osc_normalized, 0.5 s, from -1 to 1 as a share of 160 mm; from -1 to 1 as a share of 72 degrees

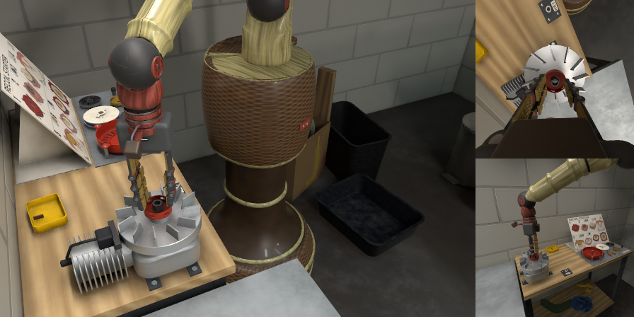R 286 -706 156, 0 1 -100, 79 62 1, 40. Base. Camera 831 -1110 718, -52 62 -58, 77 64 0

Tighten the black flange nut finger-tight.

[0.004, -0.009, 0.024, -0.001, -0.010, 0.798, 0.39, 0.000, 0.000, 0.000]
